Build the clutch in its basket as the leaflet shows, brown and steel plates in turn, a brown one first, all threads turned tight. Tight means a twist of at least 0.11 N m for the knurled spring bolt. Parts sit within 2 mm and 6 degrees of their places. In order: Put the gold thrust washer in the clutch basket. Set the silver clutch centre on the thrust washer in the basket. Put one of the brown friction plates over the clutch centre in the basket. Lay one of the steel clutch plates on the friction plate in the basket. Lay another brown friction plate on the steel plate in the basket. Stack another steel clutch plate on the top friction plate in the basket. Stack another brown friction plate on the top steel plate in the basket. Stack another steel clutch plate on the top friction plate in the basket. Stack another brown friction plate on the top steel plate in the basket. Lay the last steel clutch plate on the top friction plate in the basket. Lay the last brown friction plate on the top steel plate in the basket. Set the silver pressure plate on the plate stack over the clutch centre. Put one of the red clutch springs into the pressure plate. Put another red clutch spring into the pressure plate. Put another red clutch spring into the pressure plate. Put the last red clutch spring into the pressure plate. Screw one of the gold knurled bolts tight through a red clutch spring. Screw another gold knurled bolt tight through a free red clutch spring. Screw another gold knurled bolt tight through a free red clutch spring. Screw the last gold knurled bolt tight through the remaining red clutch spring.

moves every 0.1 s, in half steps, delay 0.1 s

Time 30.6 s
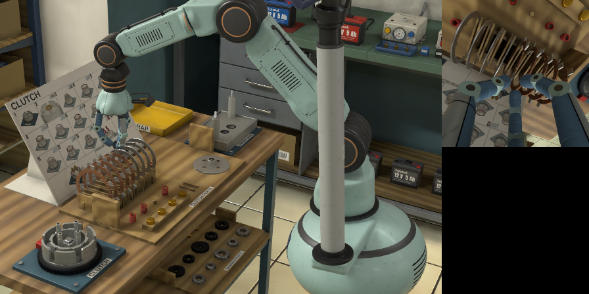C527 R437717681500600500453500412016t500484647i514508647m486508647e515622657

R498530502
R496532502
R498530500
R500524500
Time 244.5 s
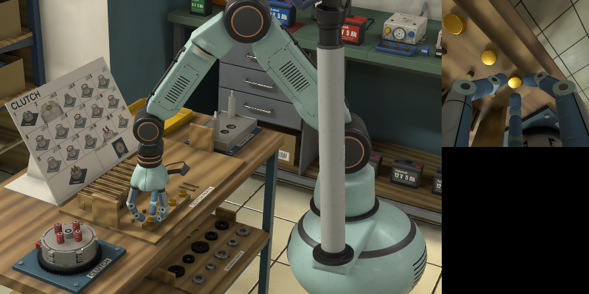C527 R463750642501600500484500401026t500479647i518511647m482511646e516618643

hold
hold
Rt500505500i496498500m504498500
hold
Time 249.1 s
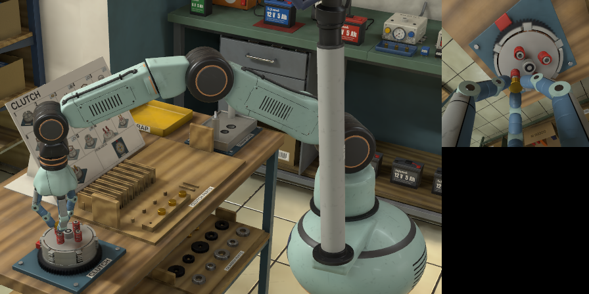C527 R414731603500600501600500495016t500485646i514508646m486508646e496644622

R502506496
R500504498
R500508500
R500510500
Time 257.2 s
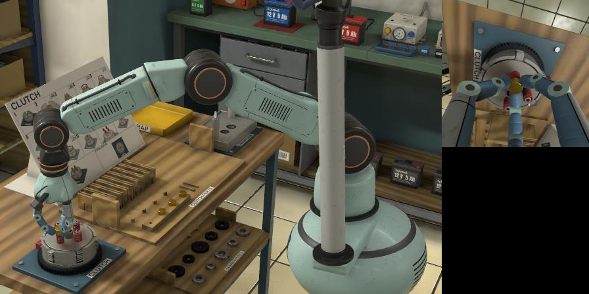C527 R415734602500600500447500585015t500484646i514507647m486508646e495645622

R502500500500620500500
R502500502500618500500
R500500502500618500500
R500502500500620502500i482493490m515489491
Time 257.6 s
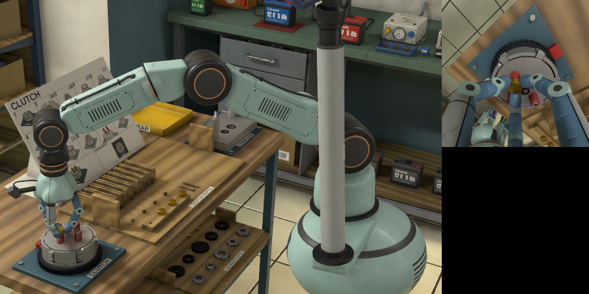C527 R414734602501600500532500595015t500484646i513507646m486508646e495645622

R502500500500620502500
R502500500500610500500t500509496i486494493m511491494
R500500500500570500500t500503499i495498498m504497498
R500500500500528500500t500499500i501500500m499501500
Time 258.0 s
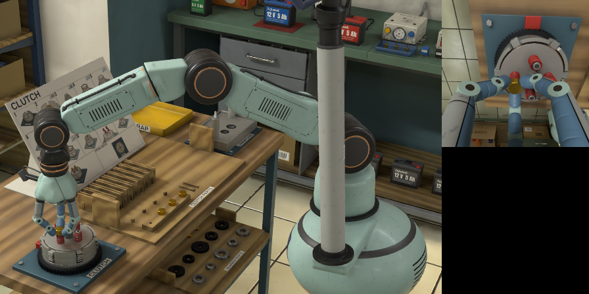C527 R415734602500600500588500547016t500484646i513508647m485508647e496645622

Rt500497500i503501500m498502500
Rt500497500i503502500m497502500
hold
Ri502502500
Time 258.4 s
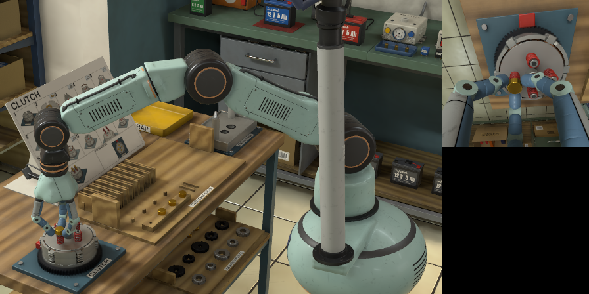C527 R415734602500600500589500545023t500480647i517509647m483510647e496645622

R500500500500492500500
R500496500500450500500t500499500
R500490500500406500500
R500492500500386500500
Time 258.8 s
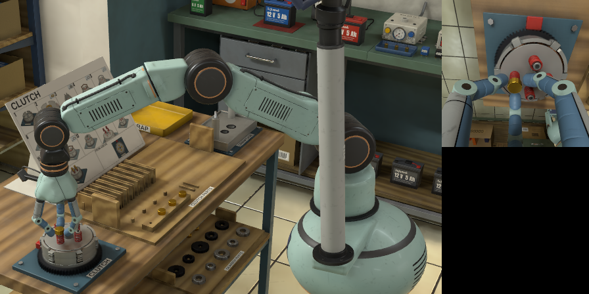C527 R415733602500600500567500574025t500479647i518510647m482510647e496644622

R500498500500382500500
R500500500500380500500
R500500500502380500500
R500500500502382500500
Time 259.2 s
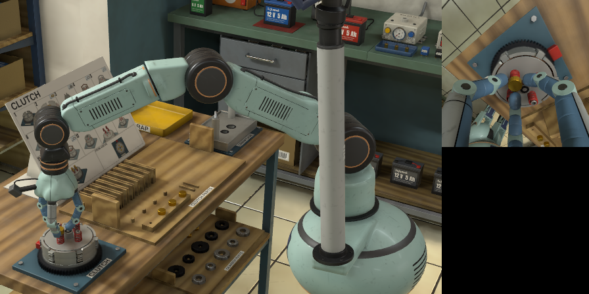C527 R415732602500600500485500599025t500479647i518510647m482510647e496644622

R500500500500380498500
R500500500500382498500
R500500500500382500500
R500500500500380500500
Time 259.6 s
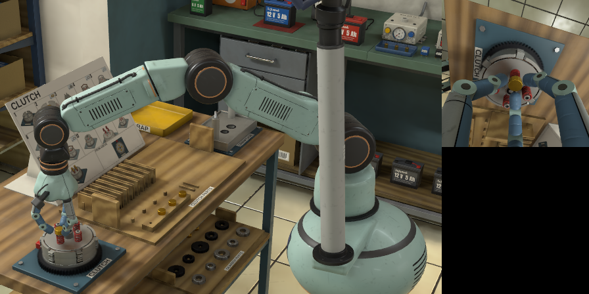C527 R415732602500600500414500551025t500479647i518510647m482510647e496644622

R500500500500380498500
R500500500500380498500
R498500500500380500500
R500500500500382500500
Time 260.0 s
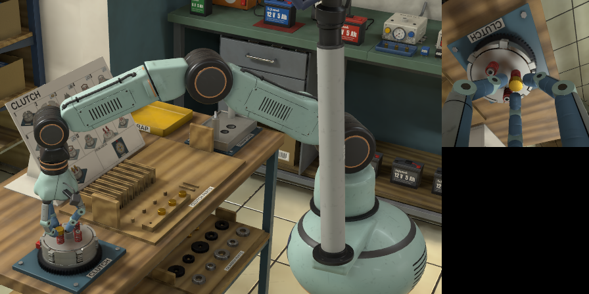C527 R415732602500600500407500464025t500479647i518510647m482510647e496644622

R500500500500380500500
R500500500500380500500
R500500500502380500500
R500500500502380500500
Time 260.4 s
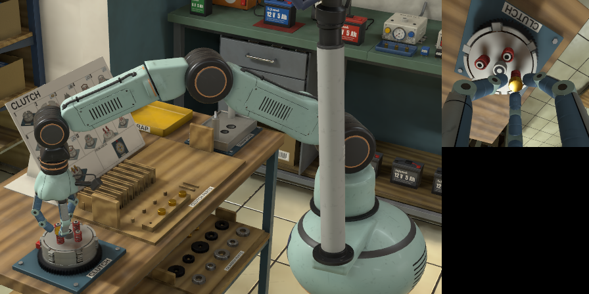C527 R415732602500600500471500404025t500479647i518510647m482510647e496644622

R500500500500382498500
R500500500500382498500
R500500500500384500500
R500500500500382500500
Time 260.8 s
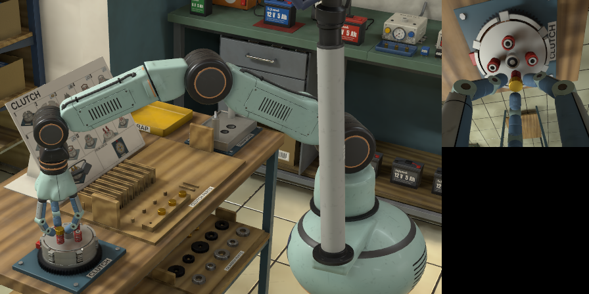C527 R415732602500600500556500417025t500479647i518510647m482510647e496645622

R500500500500382500500
R500504500500382500500
R500508500500390500500t500505500i496497500m505498500
R500506500500430500500
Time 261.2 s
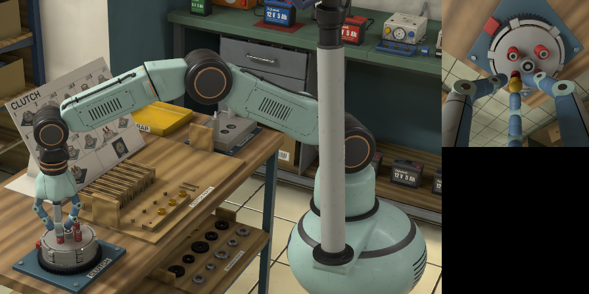C527 R415733602500600500599500489023t500480647i517510647m483510647e496645622

R500502500500482500500t500505500i495497500m505497500
R500500500500544500500t500501500i495498500m501500500
R500502500500594500500t500505498i494497497m507496497
R500502500500616500500t500510495i488494493m513492493
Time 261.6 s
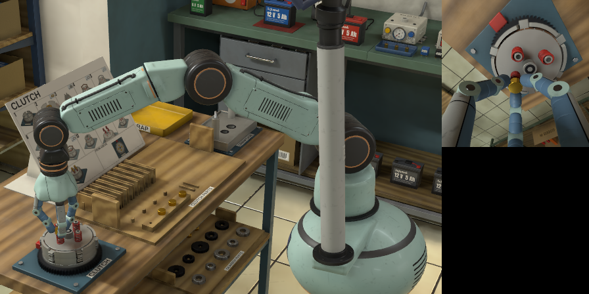C527 R415733602500600500594500466017t500483647i514507647m485509647e496645622

R500502500500620500500t500514493i483492489m517488489
R500502500500618500500
R500500500500618500500t500512494
R500500500502620500500i484493491
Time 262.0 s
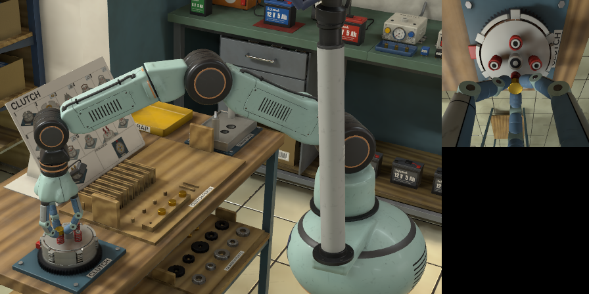C527 R415734602500600500532500405015t500485646i514506646m486509647e496645622

R500500500502618500500
R500500500500618500500
R500500500500620502500
R500500500500618502500
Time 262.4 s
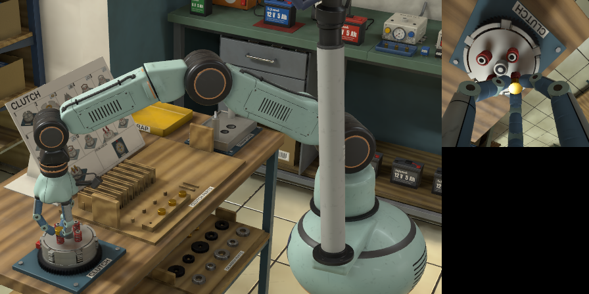C527 R415734602500600501446501416015t500485646i514507646m487509647e496645622

R500500500498618500500
R500500500498618500500
R500500502500618500500i483494491
R500500500500620500500
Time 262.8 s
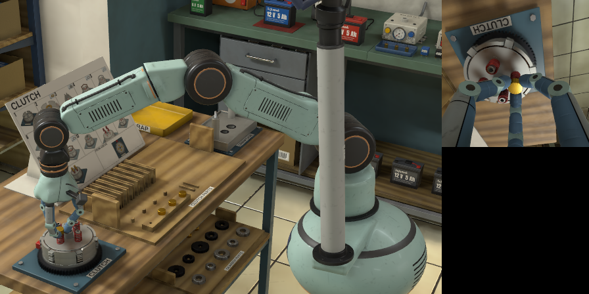C527 R415734602500600500401500489015t500485646i514507646m487508647e496645622

R500500500500620500500
R500500502500620500500
R500500502500618502500
R500500500500618502500
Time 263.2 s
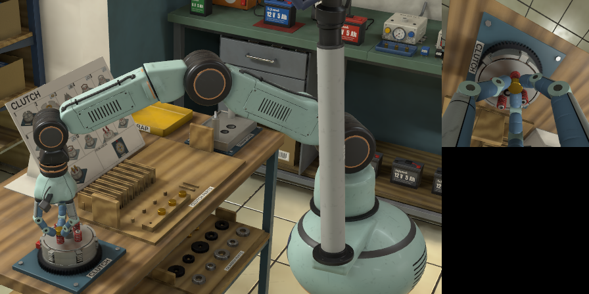C527 R415734602500600500429500570015t500485646i514507646m486508647e496645622

R500500500500620500500i483495491m515488490
R500500500500618500500
R500500502500618500500
R502500500500618500500
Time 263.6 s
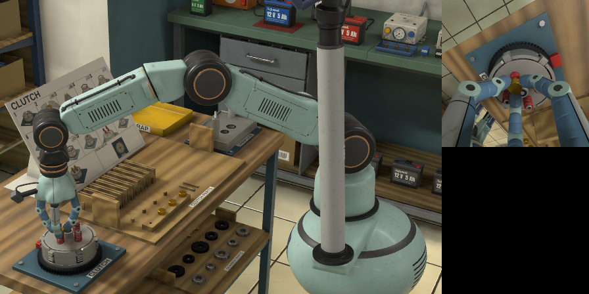C527 R414734602500600500511500599015t500485646i513507646m486508647e495645622

R502500500500612500500t500509496i487496494m512491493
R500500500500570500500t500503499i496499498m504497498
R500500500500520500500t500499500i501501500m499501500
R502496500502458500500t500497500i503502500m497501500
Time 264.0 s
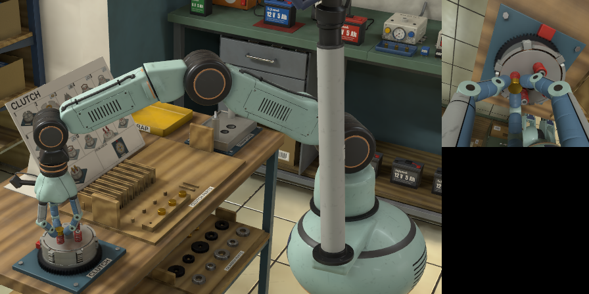C527 R414734602501600500559500581017t500484647i515508646m485509647e495645622

R502492500502406500500t500496500i503502500m497501500
R500492500500384500500
R500496500498382500500m498501500
R500500500500382500500i501501500
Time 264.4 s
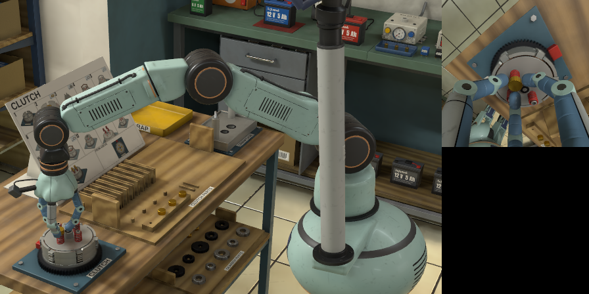C527 R415733602500600500486500599024t500480647i517509646m482510647e496645622

R500500500500380500500
R498500500500380500500
R498500500500380498500
R500500500500380498500t500499500
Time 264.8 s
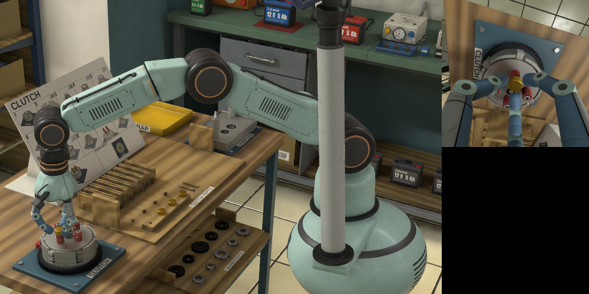C527 R415733602500600500413500550025t500480647i518510646m481510647e496645622

R500500500500380500500
R500500500500382500500
R500500500500382500500
R500500500500382500500
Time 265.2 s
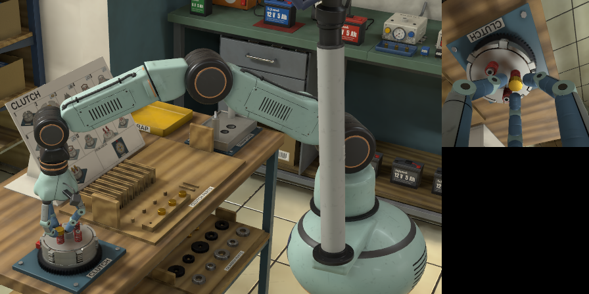C527 R415733602500600500407500464026t500479647i518510646m481510647e496645622

R500500500500380500500
R500500500502380500500
R500500500502382500500
R500500500500384498500
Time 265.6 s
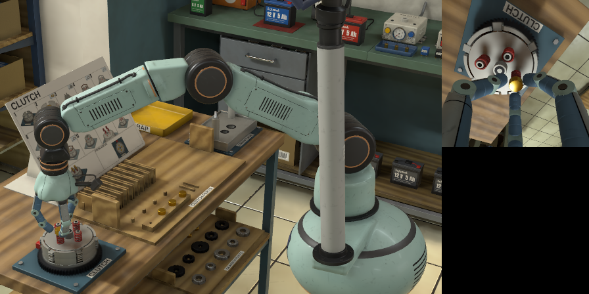C527 R415733602500600500470500405026t500479647i518510646m481510647e496644622

R500500500500382498500
R500500500500382500500
R500500500500380500500
R500500500500382500500
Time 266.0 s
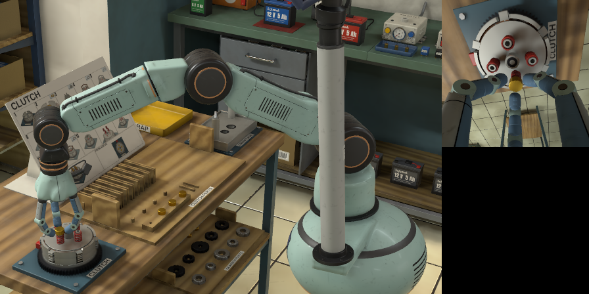C527 R415733602500600500555500417026t500479647i518510646m481510647e496645622

R500500500500380500500
R500504500500380500500
R500506500500388500500t500505500i496498500m505498500
R500506500500428500500
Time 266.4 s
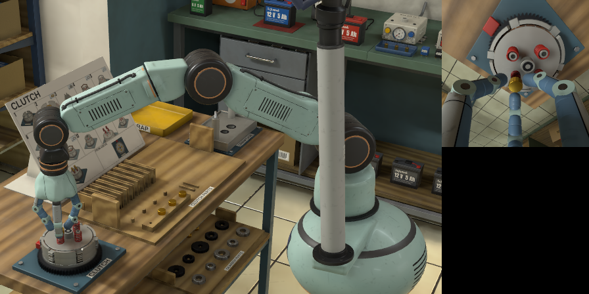C527 R415733602500600500599500489024t500480647i517510647m482510647e496645622

R500502500500472500500t500505500i496498500m505498500
Rt500505500i496498500
Rt500503498i496497498m505497497
Rt500508496i490494494m511494494
Rt500512493i484491490m517490490
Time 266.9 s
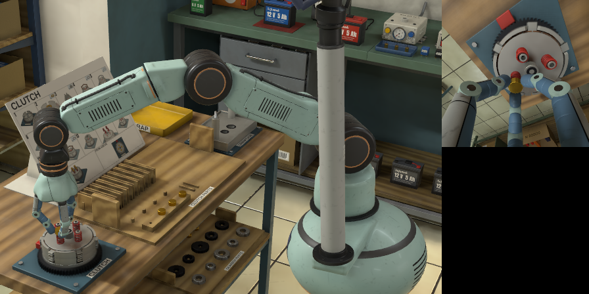C527 R415734602500600500600500501017t500484647i514508647m485508647e495645622

R500500500500508500500t500515492i481489488m520489488
R500500500500550500500t500522487i474484480m528484479
R500502500500594500500t500522487i473484480m528484479
R500502500500616500500t500522487i472484479
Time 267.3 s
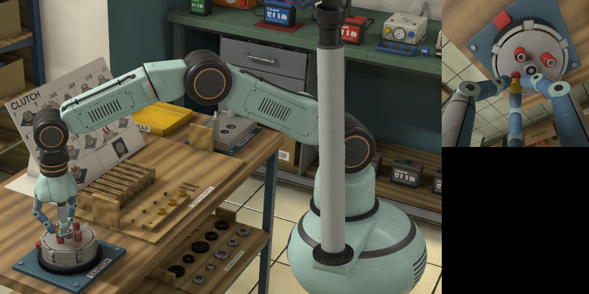C527 R415734602500600500597500476014t500485646i514507646m487508646e495645622

R500500500502620500500
R502500500502620500500
R502500500500620500500
R500500500500620502500
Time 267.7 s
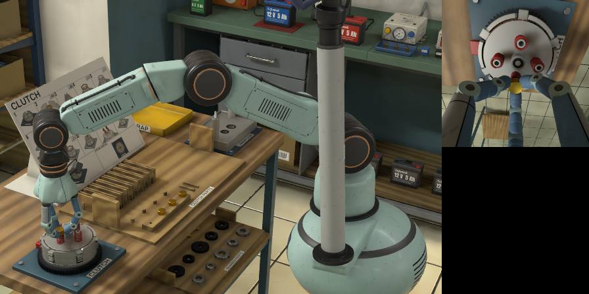C527 R415734602500600501542500409014t500485646i514507646m487508646e495645622

R500500500500618500500
R500500500500618500500
R500500500500618500500
R500500500500618502500
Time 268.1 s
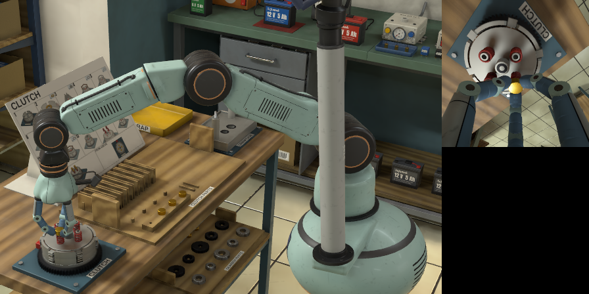C527 R415734602500600501456501410014t500485646i514507646m487508646e495645622

R500500500500620502500
R500500500500618500500
R500500500498618500500
R500500500500620502500
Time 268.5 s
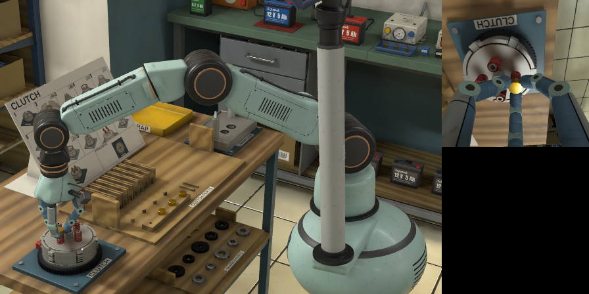C527 R415734602500600501402501478014t500485646i514507646m487508646e495645622

R500500500500620502500
R500500500500618500500i472485479m527483479
R500500500500620500500
R500500500500618500500
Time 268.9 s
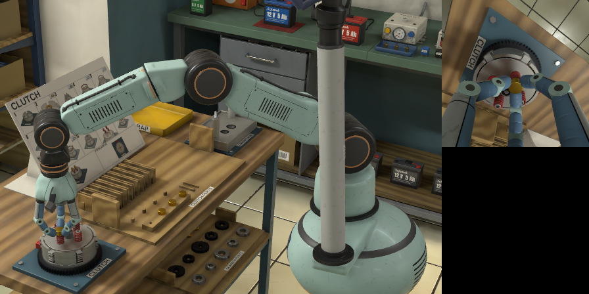C527 R415734602500600500422500563014t500485646i513508646m487508646e495645622

R500500500500618502500
R500500500500620502500
R500500500500620500500
R500500502500620500500
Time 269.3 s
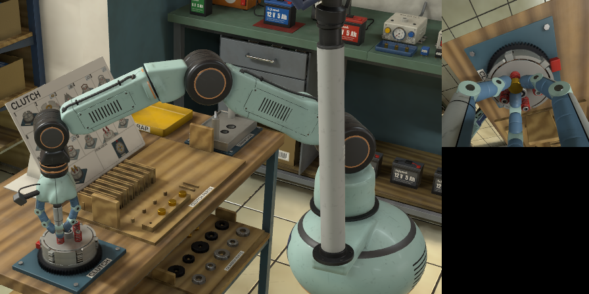C527 R415734602500600500500500600014t500485646i513508646m487508646e495645622

R500500502500620502500
R500500500500620502500
R500500500500610500500t500517491i478488486m521487486
R500500500500570500500t500506497i492496496m508495496
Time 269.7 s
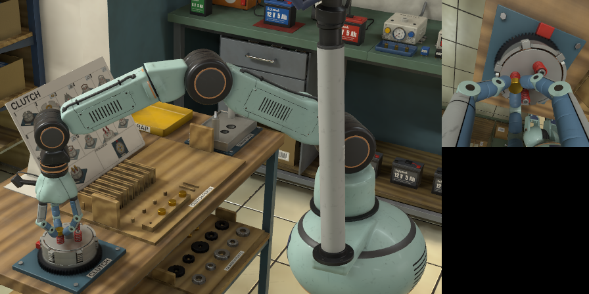C527 R415734602500600500577500563014t500485646i513508646m487507646e496645622

R500500500500520500500t500499500i501500500m499500500
R500496500500456500500t500497500i503501500m498501500
R500492500500406500500t500497500i502501500m498501500
R500492500500384500500
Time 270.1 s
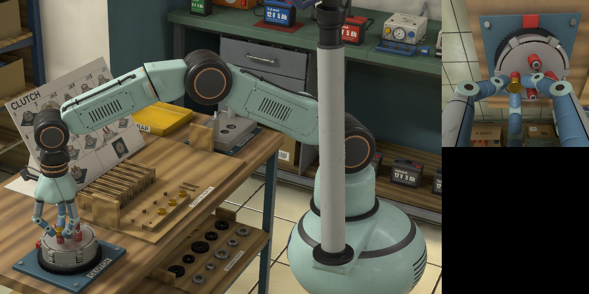C527 R415734602500600500576500565020t500482646i516509646m484508646e496645622

R500496500500380500500
R500500500500382500500i501501500m499501500
R500500500500380500500t500499500m498501500
R500500500502380500500i501501500m498501500
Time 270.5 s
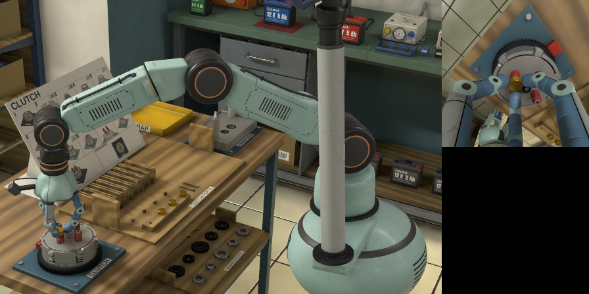C527 R415733602500600500496500600022t500481646i517509646m484509646e496645622

R500500500502382500500
R500500500500382498500m499501500
R500500500500382498500t500499500i501500500
R500500500500380498500
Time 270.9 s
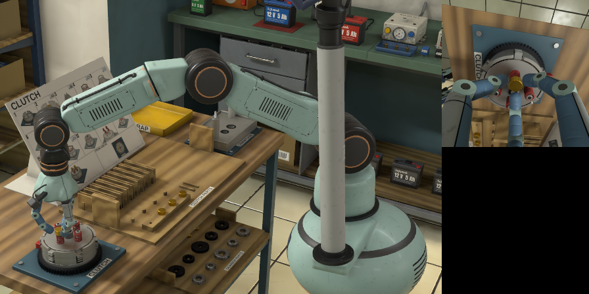C527 R415733602500600500420500560025t500480646i517510646m482510646e496645622

R500500500500382500500
R500500500500380500500
R500500500500380498500
R500500500500382498500
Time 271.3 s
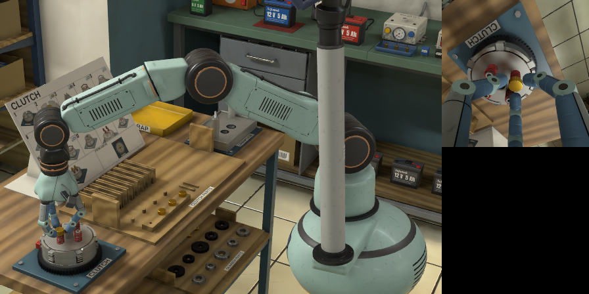C527 R415733602500600500403500474026t500479646i518510646m482511646e496645622

R500500500500382500500
R500500500500382500500
R500500500500382500500
R500500500500380500500
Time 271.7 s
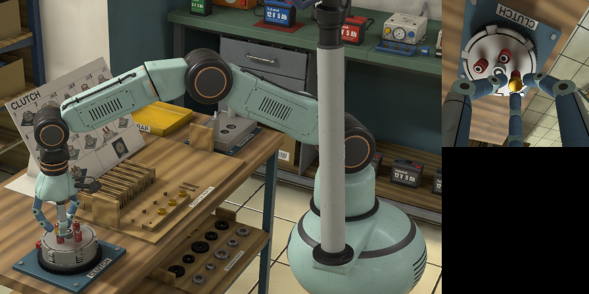C527 R415733602500600500459500409026t500479646i518510646m482511646e496645622

R500500500500380500500
R500500500502380500500
R500502500502382500500
R500504500500382500500
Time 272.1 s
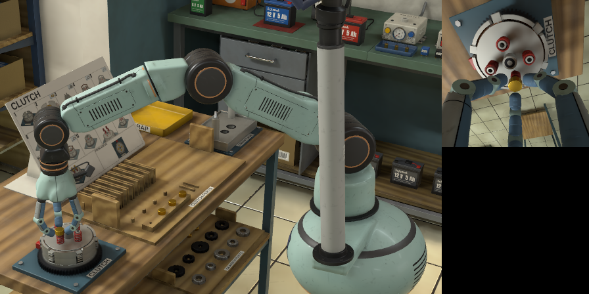C527 R415733602500600500546500411026t500479646i518510646m482511646e496645622

R500506500500390498500t500504500i496498500m504498500
R500504500500430500500
R500502500500480500500t500504500m504498500
R500502500500542500500t500504500i496498500m504497500
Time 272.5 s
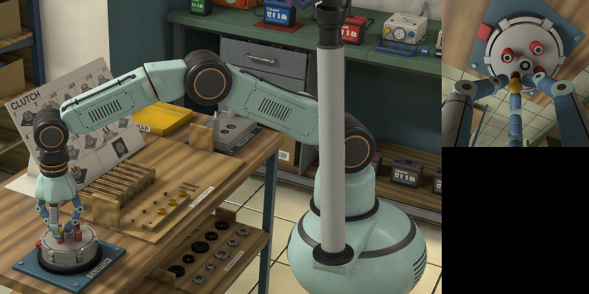C527 R415734602500600500590500456020t500482646i515509646m485509647e496645622

R500502500500590500500t500499500i496498500m500499500
R500502500500610500500t500504498i494497497m506496496
R500502500500614500500t500513493i483491489m518489489
R498502500500614500500t500522488i474486481m527483481
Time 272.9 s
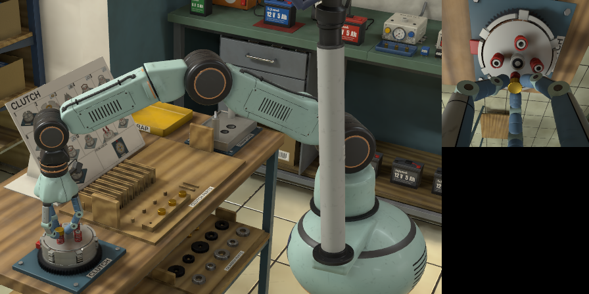C527 R415734602500600500544500410017t500483646i514507646m486509646e495645622

R500500500500612500500t500523487i472486479m528482479
R500500502500612502500i472487480m526482479
R500500502500614500500
R500500500500616500500m525481480
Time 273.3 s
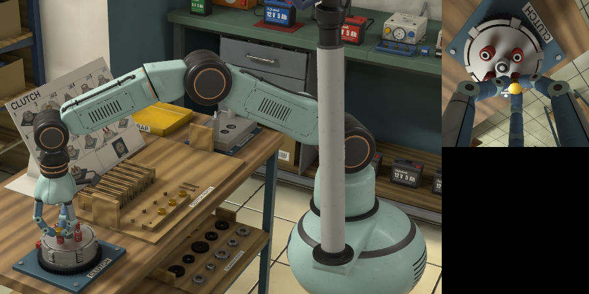C527 R415734602500600500462500407014t500485645i514506645m488509646e495645622

R500500500500616500500i472488480
R500500500500614500500
R500500502500614500500
R500500502500614502500m525480480
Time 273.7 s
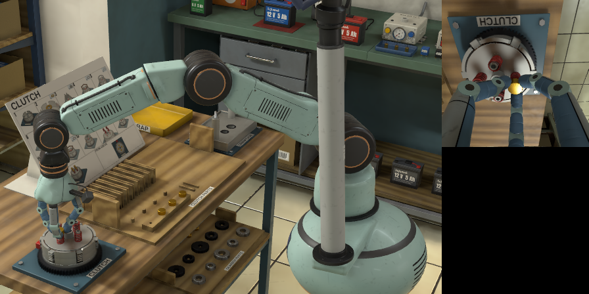C527 R415734602500600500405501468014t500485645i514506645m488509646e495646622

R500500500500616502500
R500500500500616500500
R500500500500612500500
R500500500500614502500
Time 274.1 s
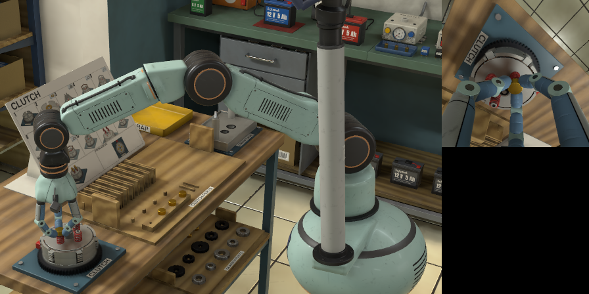C527 R415734602500600500415500552014t500485645i514506645m488509646e495646622

R502500500500614502500i471489480m524479480
R500500500500614500500
R500498500500606500500i468493479m520476480
R500498500500568502500i467495479m518474480
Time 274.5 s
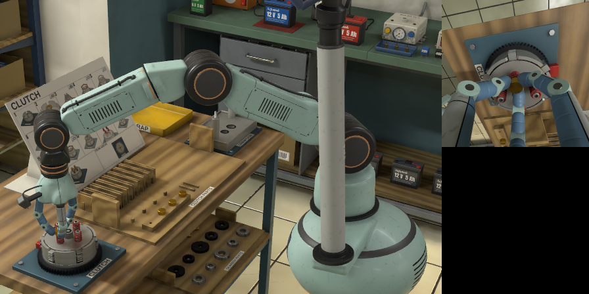C527 R415735602501600500482500598014t500485645i516501645m492512645e495646622

Rt501519489i469500483m515473483
R500498502500506500500t501521488i466500481m516470481
Rt501521488i466501481m516469480
Rt501521487i466502481m516468479
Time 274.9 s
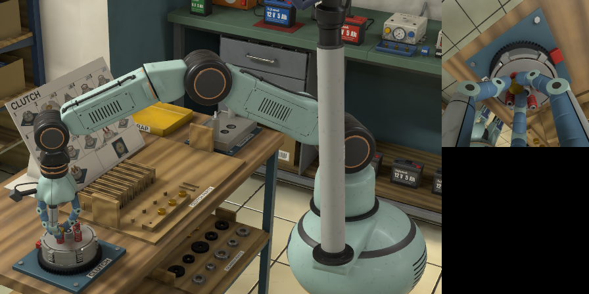C527 R415735602500600500502500600014t500485645i515500644m493514645e495645622

R502498500500492500500t501521487i467503481m515467479
R502498500500452500500
R502500500500416500500t501516491i474500486m514473484
R502498500500436500500t500506498i492499497m507492496
